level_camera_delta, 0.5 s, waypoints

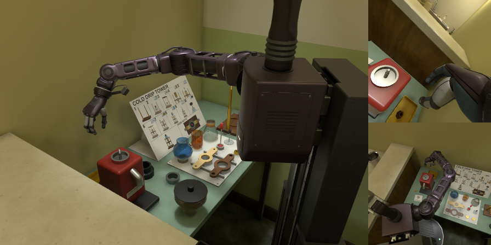R -310 567 940, 0 100 -1, -56 0 -83, 33, tips 13 16 105, 20 62 105, 5 62 105, -8 34 56, -18 33 50. Base. Camera 860, 0 50 87, 100 0 0

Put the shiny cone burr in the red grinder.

R499501501500500500501t500500500i500501501m500501500r500500500l500500500 B478513506
